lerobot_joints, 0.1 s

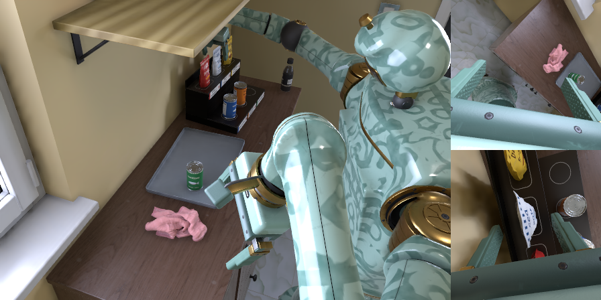R joints 103 64 -79 63 114 -137 -26, 501 -627 1027, -12 -37 -92, -94 34 -1, 71. L joints 100 63 -43 129 -129 137 36, 403 257 1159, 40 -18 -90, 29 -91 30, 110. Torso joints 272. Base. Camera 403 632 1609, 2 -78 -63, -100 -7 5
{"right_j1.pos": 102.6, "right_j2.pos": 64.4, "right_j3.pos": -79.1, "right_j4.pos": 62.9, "right_j5.pos": 113.5, "right_j6.pos": -137.0, "right_j7.pos": -26.0, "right_grip.pos": 65, "left_j1.pos": 99.7, "left_j2.pos": 63.0, "left_j3.pos": -42.8, "left_j4.pos": 129.1, "left_j5.pos": -129.1, "left_j6.pos": 136.5, "left_j7.pos": 36.3, "left_grip.pos": 100, "t1.pos": 271.6, "forward.pos": 0.0, "left.pos": 0.0, "turn_left.pos": 0.0}

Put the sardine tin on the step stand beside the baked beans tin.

{"right_j1.pos": 105.4, "right_j2.pos": 60.2, "right_j3.pos": -81.7, "right_j4.pos": 65.2, "right_j5.pos": 120.3, "right_j6.pos": -143.4, "right_j7.pos": -16.5, "right_grip.pos": 65, "left_j1.pos": 99.7, "left_j2.pos": 63.0, "left_j3.pos": -42.8, "left_j4.pos": 129.1, "left_j5.pos": -129.1, "left_j6.pos": 136.5, "left_j7.pos": 36.3, "left_grip.pos": 100, "t1.pos": 271.6, "forward.pos": 0.0, "left.pos": -0.1, "turn_left.pos": 0.0}
